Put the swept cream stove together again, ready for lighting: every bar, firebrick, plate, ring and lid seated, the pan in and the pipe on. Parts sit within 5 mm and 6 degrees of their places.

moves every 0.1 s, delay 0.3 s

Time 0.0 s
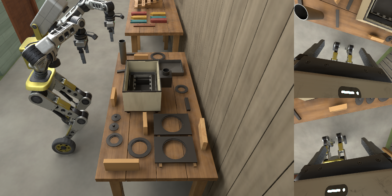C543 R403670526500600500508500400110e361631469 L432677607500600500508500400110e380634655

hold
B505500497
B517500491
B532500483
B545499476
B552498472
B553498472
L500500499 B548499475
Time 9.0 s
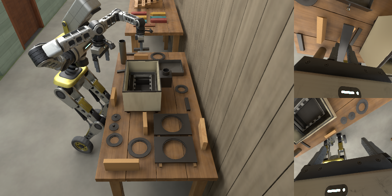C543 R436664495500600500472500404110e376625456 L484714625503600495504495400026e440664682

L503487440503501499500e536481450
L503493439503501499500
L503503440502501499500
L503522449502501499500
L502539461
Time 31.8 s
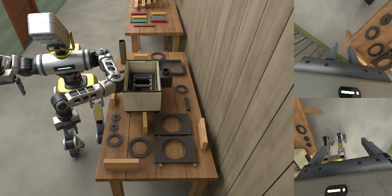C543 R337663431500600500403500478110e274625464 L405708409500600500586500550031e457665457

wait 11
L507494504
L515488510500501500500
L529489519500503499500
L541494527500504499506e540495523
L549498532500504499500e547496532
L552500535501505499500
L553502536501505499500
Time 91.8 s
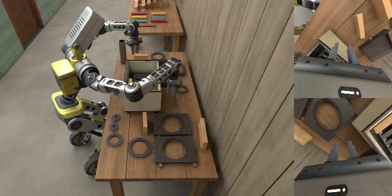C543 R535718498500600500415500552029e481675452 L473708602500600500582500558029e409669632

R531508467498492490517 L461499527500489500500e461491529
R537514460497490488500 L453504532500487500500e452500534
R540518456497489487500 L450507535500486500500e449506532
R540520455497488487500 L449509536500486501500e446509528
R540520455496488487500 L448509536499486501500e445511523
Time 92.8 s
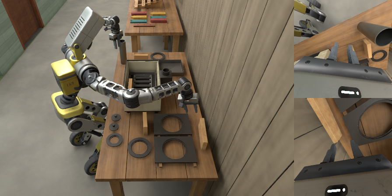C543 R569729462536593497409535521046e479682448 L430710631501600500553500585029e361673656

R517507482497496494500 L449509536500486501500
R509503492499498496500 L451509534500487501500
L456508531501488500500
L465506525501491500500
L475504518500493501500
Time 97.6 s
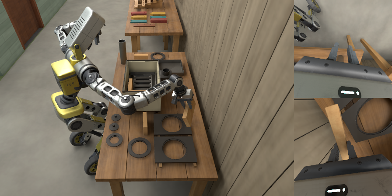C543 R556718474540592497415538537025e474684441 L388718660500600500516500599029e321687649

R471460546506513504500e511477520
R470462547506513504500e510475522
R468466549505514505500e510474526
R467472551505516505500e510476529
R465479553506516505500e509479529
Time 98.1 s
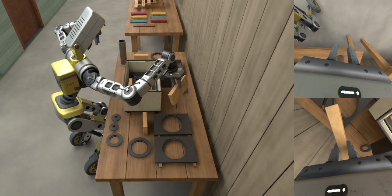C543 R540697498531595499425526561025e479672451 L388718660500600500516500599029e321687649

R464485554506516505500e507480530
R464492555505517506500e507481533
R464497555504518506500e506483535
R463500555504517506500e505485536
R463502555504517506500e504487538
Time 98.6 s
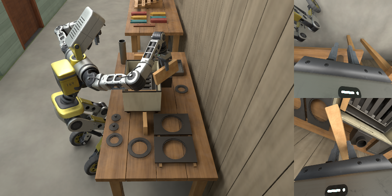C543 R520686528519598501447510584025e484661467 L388718660500600500516500599029e321687649

R463504556504517506500e502488540
R464507555503517507500e501491542
R464509554502518507500e499493544
R466513552502517506500e497496543
R473526542502513505500e500503532
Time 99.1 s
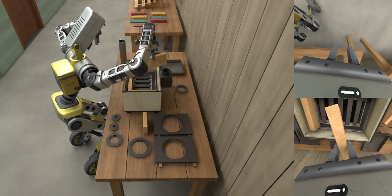C543 R500689558508600502477500597025e485655488 L388718660500600500516500599029e321687649

R481539529501509504500e504511520
R490547514501505502500e507516509
R496547505e508518501
R499537501e507515499
R500524500e505510500
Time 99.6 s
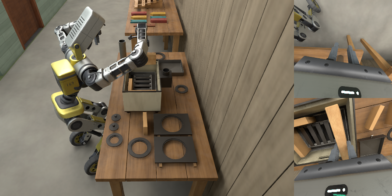C543 R487703577500600503498497600025e486658503 L388718660500600500516500599029e321687649

R500510499e502505500
R500501499e500501500
Re500499500
hold
hold
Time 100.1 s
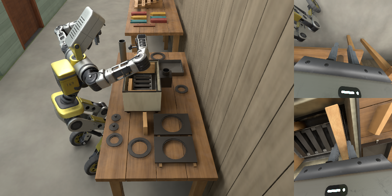C543 R487719577500600504499496600025e489663503 L388718660500600500516500599029e321687649

R500503501
R500507501
R500505503
R500501504
R499501503
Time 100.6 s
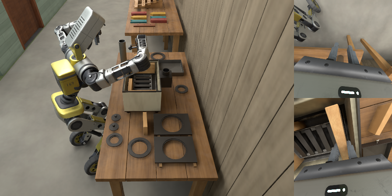C543 R487721577500600504498496600025e489664503 L388718660500600500516500599029e321687649

R500504500
R500506499500500501500
R500507499
R500506500
R499505500
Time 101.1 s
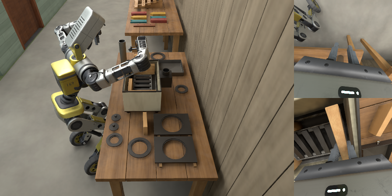C543 R487724578500600504498496600025e490665504 L388718660500600500516500599029e321687649

R499502500499500499500
hold
R500498500500500500500
hold
R500500500500500500510
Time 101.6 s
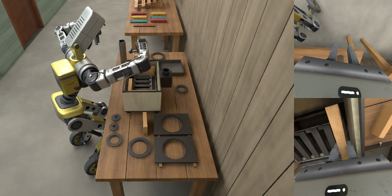C543 R487727578500600503499497600025e490667505 L388718660500600500516500599029e321687649

R500500500500500500504
hold
hold
R500499499
R500491499
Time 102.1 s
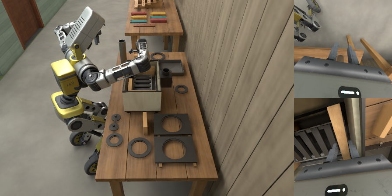C543 R487727578500600503499497600029e490667505 L388718660500600500516500599029e321687649

R500479500
R500465500
R500455500
R499447500
R499447504500501500500e487476506
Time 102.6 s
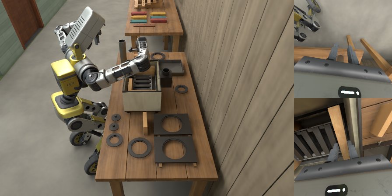C543 R487718578500600503499497600029e489663505 L388718660500600500516500599029e321687649

R498468521503505499500
R497493541505510498511
R497515551506512498500
R497527552507512498500
R498537547508511498500
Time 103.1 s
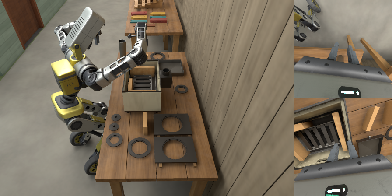C543 R486699587501600507506493600040e483655512 L388718660500600500516500599029e321687649

R498545542507510498500
R498548539506510498500
R498549537506509499500
R498545533506508499500
R498540529505507499500
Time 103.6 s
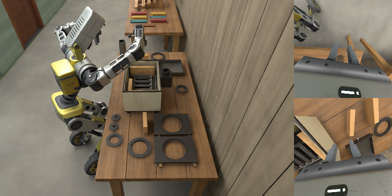C543 R485716610506598517524482595040e479664530 L388718660500600500516500599029e321687649

R498530522504505500500
R499520515503503500500
R500509507
hold
hold
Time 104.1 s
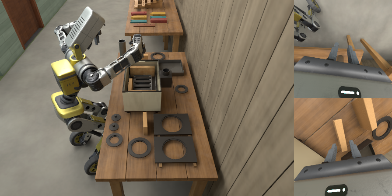C543 R483737626510596524536474589040e475675541 L388718660500600500516500599029e321687649

hold
hold
R501501500
hold
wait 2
R500507500
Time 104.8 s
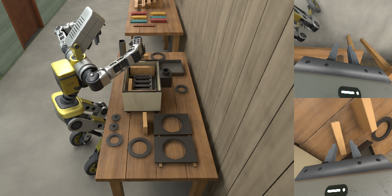C543 R483738626510596525536473589040e475676541 L388718660500600500516500599029e321687649

R500516500
R500522500
R500522500500501500500
R500518501
R499513500500500500494
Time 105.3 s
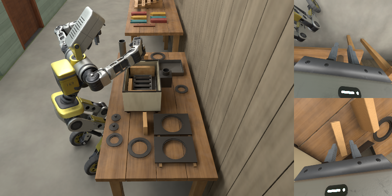C543 R484742626510596525536473589040e475679542 L388718660500600500516500599029e321687649

R498506496
R497501491500500500494
R496499489
R496500490
R497500494
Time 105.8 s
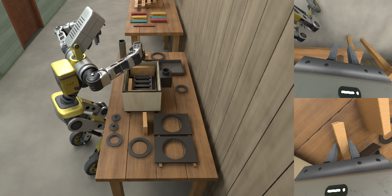C543 R483749626510596525537473589029e477681541 L388718660500600500516500599029e321687649

hold
hold
R500500500500500500472
hold
hold
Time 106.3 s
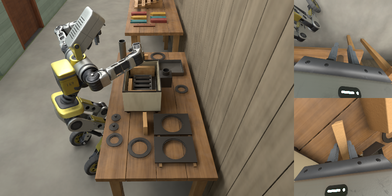C543 R481749622510596525537473589028e478679538 L388718660500600500516500599029e321687649

R500500500
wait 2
R500489500
R501476499500499499500
R502459497500497499500
R503447493499494499500
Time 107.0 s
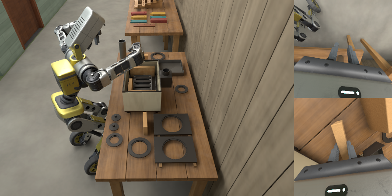C543 R481748622510597524537474589025e478679538 L388718660500600500516500599029e321687649

R506441486498488497500
R508440480496483496500
R509441476495479496500
R510442474495476496500
R511443471495475496500
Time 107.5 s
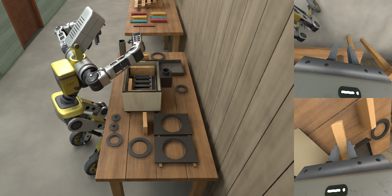C543 R484721616510597522520476595025e479666532 L388718660500600500516500599029e321687649

R512446470495475496500e498478480
R512457469495473496500e499483480
R512468469495472496500e502489480
R513478468495472497500
R512484468495472497500
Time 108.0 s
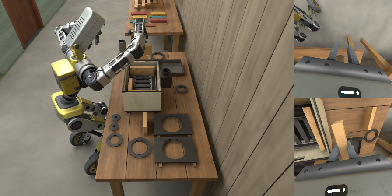C543 R490693600508598516472486595025e479655521 L388718660500600500516500599029e321687649

R512490468494472497500
R512493468494472498500
R512495468495471498500
R513496468495471498500
R512496468495472499500
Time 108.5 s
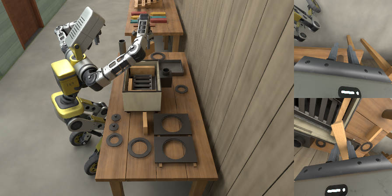C543 R497686583506599510426498568025e483654510 L388718660500600500516500599029e321687649

R512499468495472500500e503500478
R512507468495471500500e502500475
R511517470496473500500e505507474
R509535478497480500500e509517477
R505551487498488501500e510522482
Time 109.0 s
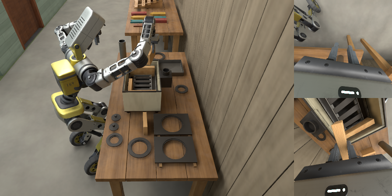C543 R504686565504600503402504519025e486655497 L388718660500600500516500599029e321687649

R502555494498495501500
R500549498
R499537500500500500500
R499524500
R500510500
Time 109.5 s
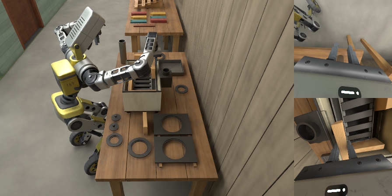C543 R507712558503600500400503499025e490666488 L388718660500600500516500599029e321687649

R500501500
hold
hold
hold
hold
R499498501
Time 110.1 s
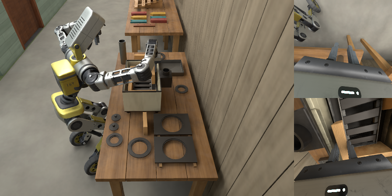C543 R507719558503600500400503498025e491669487 L388718660500600500516500599029e321687649

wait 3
R500503499
R500507498
R502506499
R504501500
R503501500
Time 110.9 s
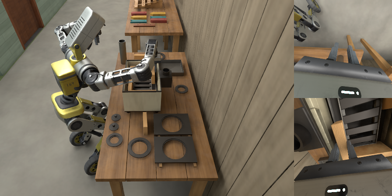C543 R507720558503600500400503498025e492670487 L388718660500600500516500599029e321687649

R500504500
R499508500
R499510501
R499508504
R500504507
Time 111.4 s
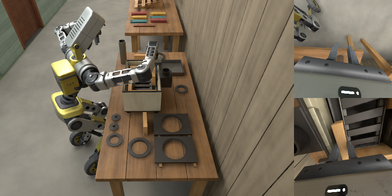C543 R508724558503600500400503498025e492671487 L388718660500600500516500599029e321687649

R500501505
hold
hold
hold
hold
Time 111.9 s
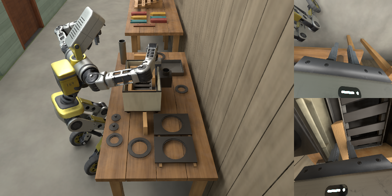C543 R507727560503600500400503498025e492673489 L388718660500600500516500599029e321687649

R500500499
hold
hold
R500498500
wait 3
R500500500500500500510
R500500500500500500504
hold
hold
R499497500 L502497500
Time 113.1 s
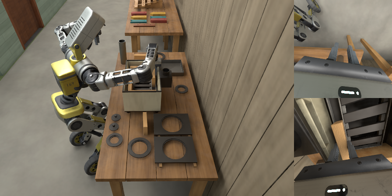C543 R507727560503600500400503498034e492673489 L388718660500600500516500599029e321687649

R499488500 L508491499500499499500
R500475500 L519485499
R500461500 L533483499500499498500
R500452495500501500500 L546484499500498497505
R499449484500503501500 L555485499500497496500
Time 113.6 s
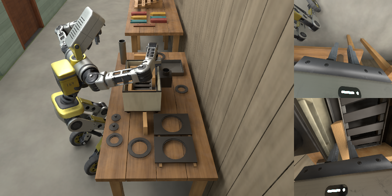C543 R507721560503600500400503499029e492671489 L392714660501600500515500599029e325685651

R498458470500505501500 L559486498500497496500
R497478454500508501500 L560487498500497496500
R496496443500510501500e491505448 L561489498500497495500e549484500
R495505439500511501500 L561493499501497495500
R494508439500511501500 L561498499501497495500
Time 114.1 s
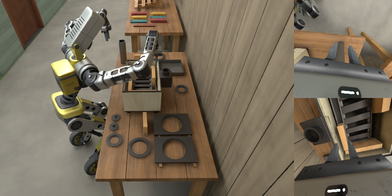C543 R507700551502600501400502504029e489664480 L418707660506600499511500599034e350677657

R495509439500511501500 L560508499500497496500
R496509440499511501500 L558517499500498496500
R496508444499511501500 L553528500500498496500
R496508451499509501500 L548537500500498496500
R497506462499507501500 L542544500500498496500
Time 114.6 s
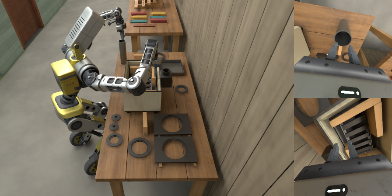C543 R504703517501600501403501525029e480674451 L451707659513599500505500600034e377674653

R498504475500504501500 L536547500501498497500
R499502489500502501500 L530546501501499497500
R500500497 L524539501500499497500
L517528501
R500500500 L510518501
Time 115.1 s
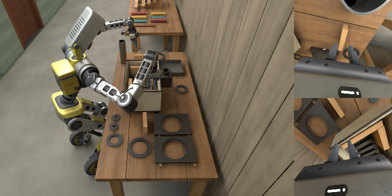C543 R503706497499600501407499537029e472683439 L476731658519598500502500600034e395684647

L505508501
hold
hold
hold
hold
